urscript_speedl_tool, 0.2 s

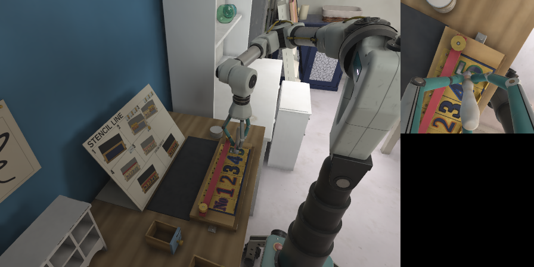R 140 648 778, 0 100 0, 92 0 -39, 16, tips 0 -13 198, 12 7 199, -13 8 199. Base. Camera 716, -1 60 80, 100 2 0

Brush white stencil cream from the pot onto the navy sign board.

speedl(in_tool([0.044, 0.042, -0.001, 0.00, 0.00, 0.00]), a=5)
rq_move(254)
set_thumb([0.000, 0.000, 0.000])
set_index([0.000, 0.000, 0.000])
set_middle([0.000, 0.000, 0.000])
set_base([0.000, 0.000, 0.00])
